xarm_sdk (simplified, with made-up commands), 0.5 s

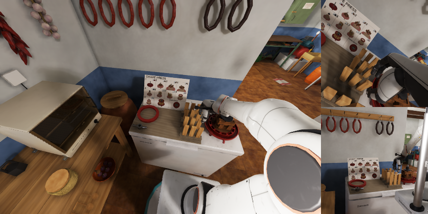R 548 -25 1037, 1 0 -100, 100 -1 1, 48, tips 21 32 176, 34 101 178, 9 102 178, -14 57 94, -31 56 85. Base. Head 12 46. Camera 19 173 1637, 68 14 -72, 20 -98 0
arm.set_servo_cartesian([548.5, -24.7, 1037.0, 179.2, 0.2, 89.6])
arm.set_gripper_position(302)
arm.move_thumb(21.3, 31.7, 176.4)
arm.move_index(34.0, 101.1, 178.1)
arm.move_middle(8.8, 101.6, 177.6)
arm.move_ring(-13.9, 56.7, 94.1)
arm.move_little(-30.5, 55.6, 84.8)
base.move(0.0, 0.0, 0.0)
head.move(11.7, 46.2)

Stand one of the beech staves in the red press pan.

arm.set_servo_cartesian([549.4, -21.9, 1004.5, 179.9, -0.4, 89.9])
arm.set_gripper_position(95)
arm.move_thumb(21.4, 48.4, 176.5)
arm.move_index(34.1, 80.1, 178.2)
arm.move_middle(8.8, 82.5, 177.7)
arm.move_ring(-13.9, 56.6, 94.1)
arm.move_little(-29.9, 55.8, 84.1)
